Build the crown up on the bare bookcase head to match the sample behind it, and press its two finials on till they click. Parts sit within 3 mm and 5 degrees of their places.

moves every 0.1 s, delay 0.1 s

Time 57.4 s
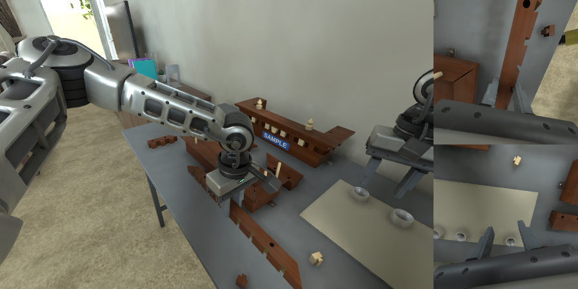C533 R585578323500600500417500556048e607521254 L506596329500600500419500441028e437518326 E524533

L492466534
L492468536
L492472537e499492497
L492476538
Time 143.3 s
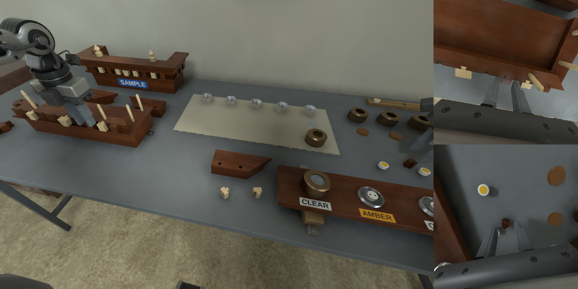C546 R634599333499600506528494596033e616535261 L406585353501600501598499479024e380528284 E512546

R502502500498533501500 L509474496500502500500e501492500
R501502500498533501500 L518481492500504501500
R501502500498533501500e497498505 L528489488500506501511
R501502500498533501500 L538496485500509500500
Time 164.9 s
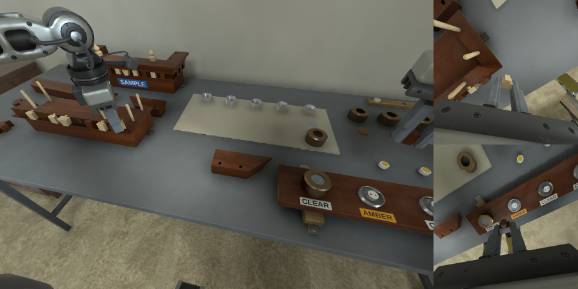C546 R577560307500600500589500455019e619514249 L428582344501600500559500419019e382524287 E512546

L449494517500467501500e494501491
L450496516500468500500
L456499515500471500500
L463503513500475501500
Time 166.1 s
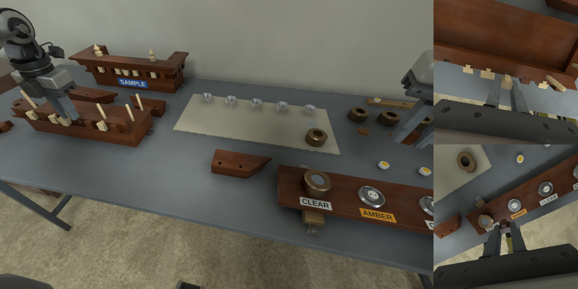C546 R577560307500600500589500455019e619514249 L396584355500600500598500479019e380527284 E512546

L501501500
L501502501499500500500
L501504501499499499500
L501505500
L500505500
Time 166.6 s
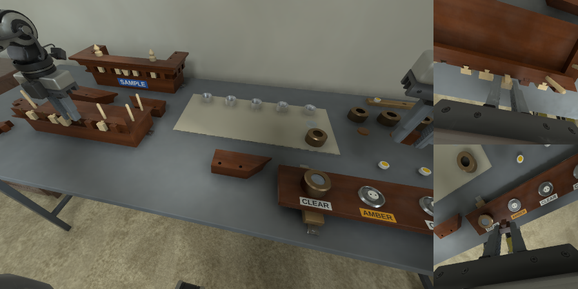C546 R577560307500600500589500455019e619514249 L396585355501600499598499480019e381527285 E512546

L500505500
L500505500
L500505500
L500505500
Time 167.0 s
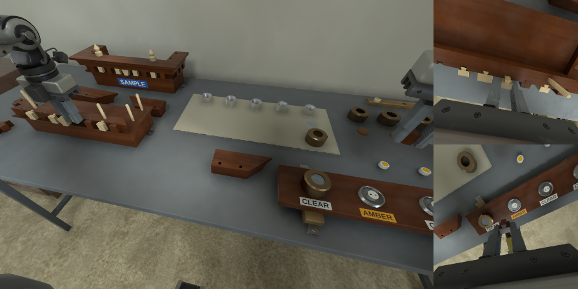C546 R577560307500600500589500455019e619514249 L396588355501600499598499480019e381527285 E512546

L500505500
L500505500
L500505500
L500505500
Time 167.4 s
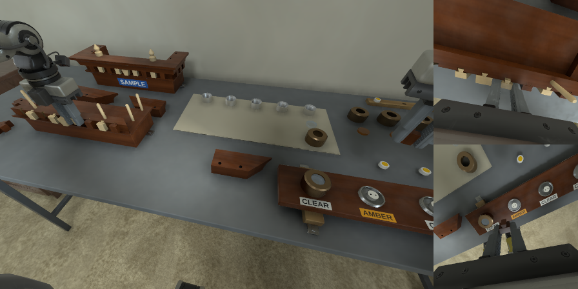C546 R577560307500600500589500455019e619514249 L396590355501600499598499480019e381528285 E512546

L500505500
L500504500
hold
hold
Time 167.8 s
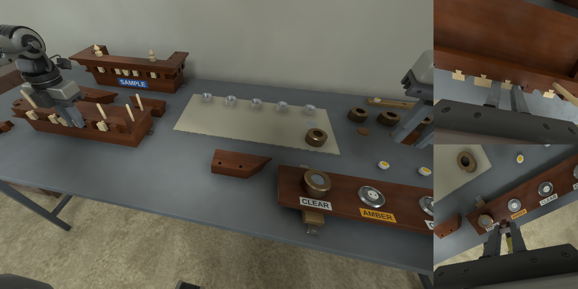C546 R577560307500600500589500455019e619514249 L396591355501600500598499480019e381528285 E512546

L500501500500500500510
L500501500500500500505
hold
hold
L500498500
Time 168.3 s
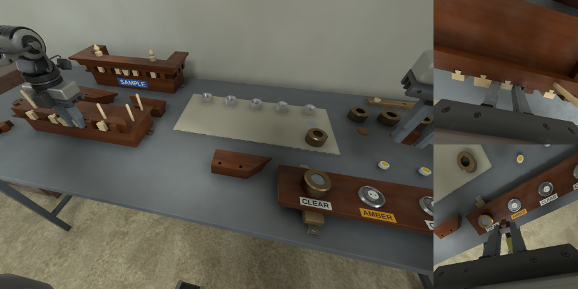C546 R577560307500600500589500455019e619514249 L396592355500600500598499480024e381528285 E512546

L500495500
L500488500
L500481500
L503475499500497500500
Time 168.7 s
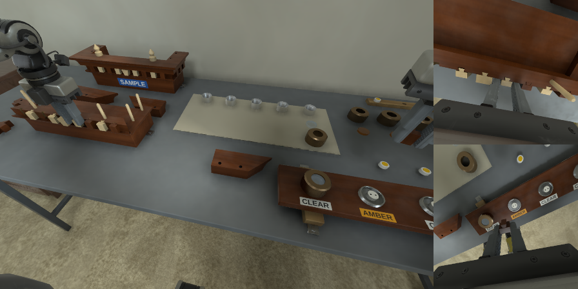C546 R577560307500600500589500455019e619514249 L396586355501600500598499480024e380527285 E512546

L509470498500492500500
L516467497500485500500
L523468496499477500500e504488503
L529471494499472500500e505486504
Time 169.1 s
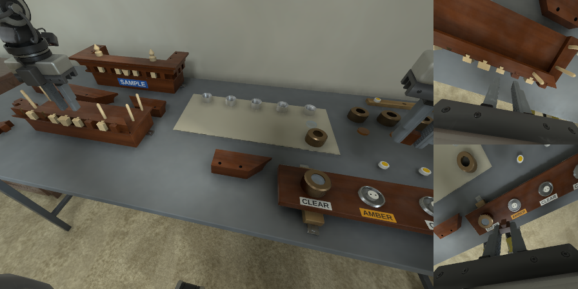C546 R577560307500600500589500455019e619514249 L403573354501600500600499502024e381524285 E512546

L533473493500468501500e506487505
L535477492500466501500e507488506
L535480493500465500500
L535483493499465500500
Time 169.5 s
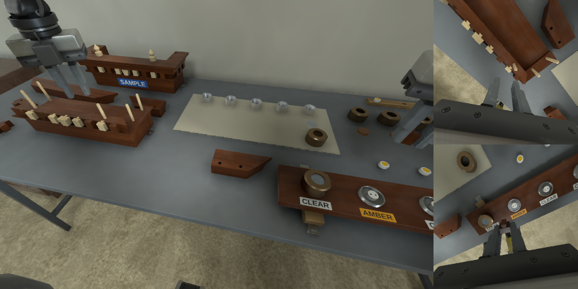C546 R577560307500600500589500455019e619514249 L418562350500600500587500550024e384518288 E512546

L535486493500465500500
L533490493500467500500
L529496493500470499500
L524502495500476499500
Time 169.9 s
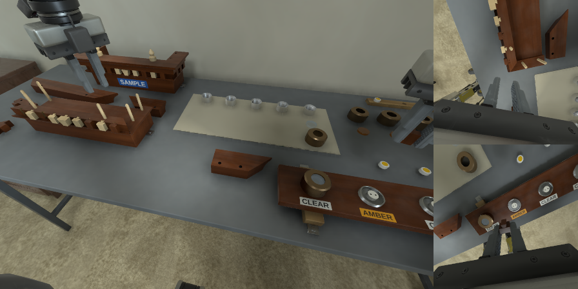C546 R577560307500600500589500455019e619514249 L432558347500600500552500585024e388514291 E512546

L517506497500484500500
L510507498500491500500
L503507499500496500500
L500505500
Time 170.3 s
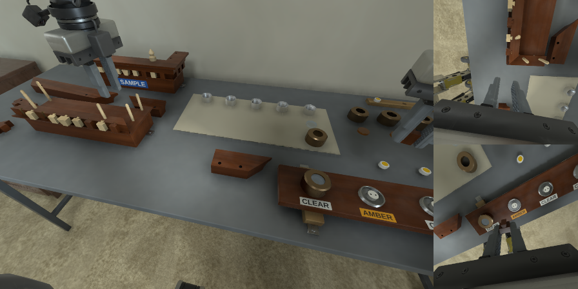C546 R577560307500600500589500455019e619514249 L437560346499600500538500593024e390514293 E512546

hold
L500501500
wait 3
B499500499
B493500493
